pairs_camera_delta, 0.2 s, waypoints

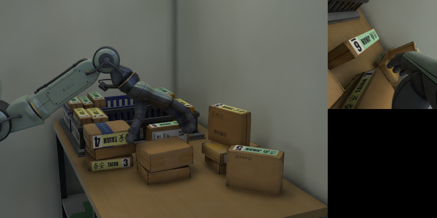R -12 79 1241, 18 98 -7, 89 -13 44, 115, tips 19 -32 136, 27 145 137, 5 145 137, -16 145 132. Base. Camera 521, -1 -96 -27

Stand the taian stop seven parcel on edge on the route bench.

position x=+3 y=+17 z=-1 rotation rx=+0.0 ry=+0.5 rz=+0.1 thumb thumb_x=+1 thumb_y=-1 thumb_z=-1 index index_x=+0 index_y=+0 index_z=+0 middle middle_x=+0 middle_y=-1 middle_z=+0 ring ring_x=+0 ring_y=-1 ring_z=+0 | base forward=+0 left=+0 turn_left=+0.0
